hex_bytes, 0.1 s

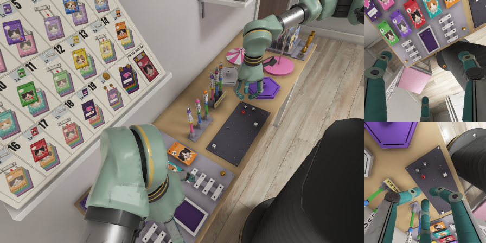R 174 576 555, -2 100 -3, -14 -3 -99, 21, tips 0 -19 147, 16 9 147, -16 9 147. L -90 442 110, 0 100 0, 60 0 80, 142, tips 0 82 147, 71 -41 147, -71 -41 147. Camera 699, -11 79 61, 99 14 0

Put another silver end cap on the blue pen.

8847CF8A7809805722D92800800800800800800800800800800800800800800800000800800800800800800800800800
